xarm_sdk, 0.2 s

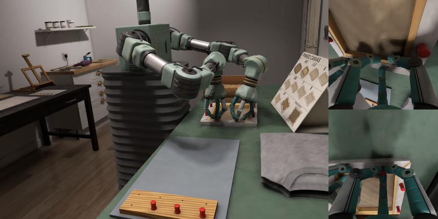R 384 -119 43, 1 0 -100, -87 50 0, 7, tips 0 -12 144, 10 5 143, -9 5 144. L 476 -95 29, -30 -17 -94, 81 48 -35, 23, tips 0 20 144, 13 -8 143, -18 -14 144. Base. Camera 604 -1254 441, -36 88 -29, 93 36 -8
right.set_servo_cartesian([384.3, -119.0, 42.6, -179.8, 0.2, -120.0])
right.set_gripper_position(40)
right.move_thumb(0.0, -12.4, 144.2)
right.move_index(9.6, 4.8, 143.5)
right.move_middle(-9.5, 5.2, 143.7)
left.set_servo_cartesian([475.8, -95.4, 29.3, -159.7, -0.3, 120.3])
left.set_gripper_position(139)
left.move_thumb(0.0, 20.5, 144.4)
left.move_index(13.5, -7.7, 143.5)
left.move_middle(-18.0, -14.1, 144.1)
base.move(0.0, 0.0, 0.0)

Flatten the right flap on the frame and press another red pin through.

right.set_servo_cartesian([384.0, -119.3, 35.8, -179.9, 0.1, -120.1])
right.set_gripper_position(0)
right.move_thumb(0.0, 4.1, 134.7)
right.move_index(-9.9, -6.2, 129.4)
right.move_middle(11.0, -6.8, 128.7)
left.set_servo_cartesian([474.8, -93.6, 23.2, -160.0, -1.2, 120.3])
left.set_gripper_position(120)
left.move_thumb(0.0, 20.6, 144.5)
left.move_index(13.8, -7.8, 143.6)
left.move_middle(-15.6, -9.2, 143.8)
base.move(0.0, 0.1, 0.0)
